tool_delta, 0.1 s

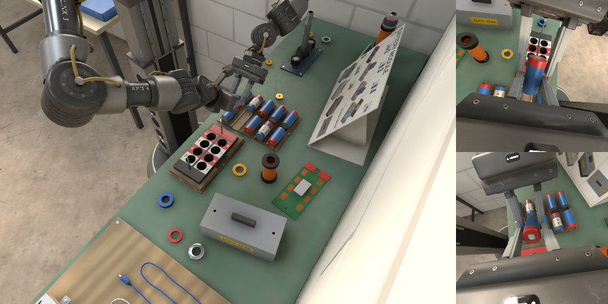R -16 723 711, 42 70 57, 81 0 -59, 39. L -2 741 730, -42 71 -57, -80 0 59, 31. Base. Camera 1708, -3 82 57, 100 4 0

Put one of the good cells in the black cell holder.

R501500501500500500467 L500500499500500500469 B500500500
